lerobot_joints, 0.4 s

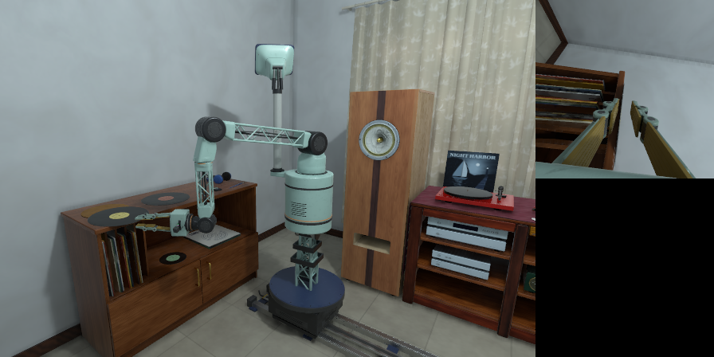R joints -154 77 104 33 -91 -89, -756 592 7, -51 86 2, 1 -1 100, 31. Torso joints 160. Base. Camera -1666 -726 555, 83 51 -22, 52 -85 -1
{"j1.pos": -153.9, "j2.pos": 76.8, "j3.pos": 103.7, "j4.pos": 33.3, "j5.pos": -91.4, "j6.pos": -89.4, "grip.pos": 17, "t1.pos": 159.7, "forward.pos": 0.0, "left.pos": 0.0, "turn_left.pos": 0.0}

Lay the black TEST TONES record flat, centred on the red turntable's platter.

{"j1.pos": -151.7, "j2.pos": 76.5, "j3.pos": 100.1, "j4.pos": 30.4, "j5.pos": -87.1, "j6.pos": -91.4, "grip.pos": 17, "t1.pos": 159.6, "forward.pos": 0.0, "left.pos": -0.1, "turn_left.pos": 0.0}
